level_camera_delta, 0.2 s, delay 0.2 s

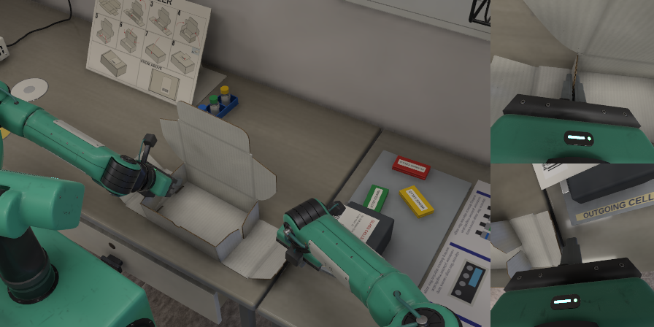R 63 1125 783, -3 97 24, 77 18 -62, 0. L -239 1140 1052, 46 70 54, 76 0 -65, 2. Base. Camera 1177, -4 72 69, 100 5 0

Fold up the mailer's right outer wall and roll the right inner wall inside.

R489532526509495511501 L501507500498501500498 B500500500
